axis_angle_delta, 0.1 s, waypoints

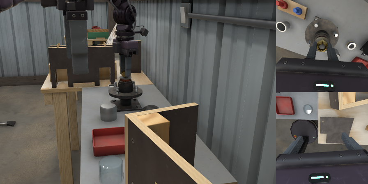R 390 -323 300, 0 0 -100, 14 -99 0, 110. L 538 225 137, 0 0 -100, 36 -93 0, 28. Base. Camera 414 -759 382, 16 94 -31, 99 -17 1

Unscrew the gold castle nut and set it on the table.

right position: 0.0 0.0 0.0; rotation: -0.41 0.08 -0.91 0.3
left position: 0.0 0.0 -0.2; rotation: 0.22 0.24 0.95 0.4; gripper: 3.9
base: -0.1 0.0 0.0
